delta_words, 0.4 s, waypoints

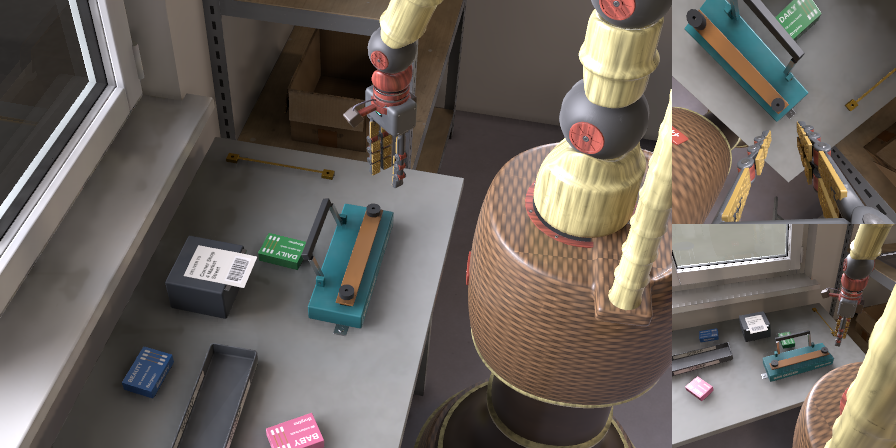R 84 1212 1296, 1 100 0, -56 1 83, 42. Camera 2098, -1 72 69, 100 1 0

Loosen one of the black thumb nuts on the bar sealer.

R left 28 down 26 near 29 cw 43
